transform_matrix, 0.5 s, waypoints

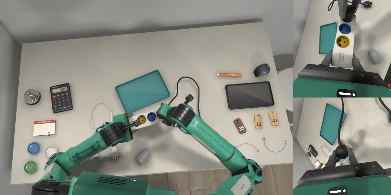R 510 -71 182, 29 40 -87, -27 -84 -48, 36. L 458 59 175, 52 -22 -82, -83 -33 -44, 58. Camera 3 -156 1613, 37 11 -92, 14 -99 -6
right matrix: 0.918 -0.271 0.291 0.510 -0.373 -0.837 0.400 -0.071 0.135 -0.476 -0.869 0.182; gripper: 0.036
left matrix: 0.171 -0.834 0.525 0.458 -0.917 -0.329 -0.225 0.059 0.360 -0.443 -0.821 0.175; gripper: 0.058

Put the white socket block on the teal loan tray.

right matrix: 0.918 -0.259 0.300 0.510 -0.373 -0.821 0.433 -0.071 0.134 -0.509 -0.850 0.179; gripper: 0.000
left matrix: 0.166 -0.830 0.533 0.457 -0.914 -0.333 -0.234 0.058 0.371 -0.448 -0.813 0.177; gripper: 0.048
